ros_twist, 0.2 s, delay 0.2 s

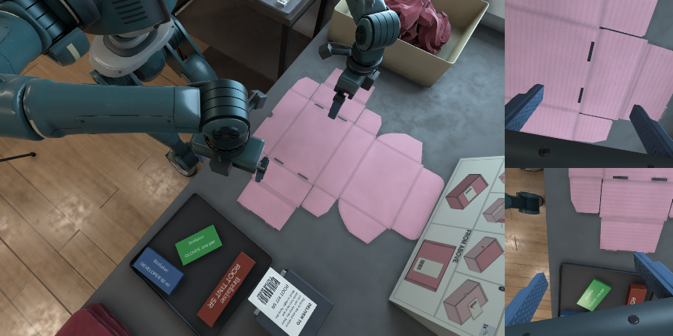R 505 -195 167, -7 -1 -100, 95 30 -7, 110. L 594 158 72, 0 0 -100, -3 100 0, 110. Base. Camera 665 -313 652, -24 27 -93, 80 60 -3

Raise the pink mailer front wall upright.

right_twist: {linear: {x: 0.138, y: 0.009, z: -0.126}, angular: {x: 0.01, y: 0.02, z: -0.51}}
right_gripper: {position: 0.110}
left_twist: {linear: {x: 0.000, y: 0.000, z: 0.000}, angular: {x: 0.00, y: 0.00, z: 0.00}}
left_gripper: {position: 0.110}
cmd_vel: {linear: {x: 0.000, y: 0.000}, angular: {z: 0.00}}
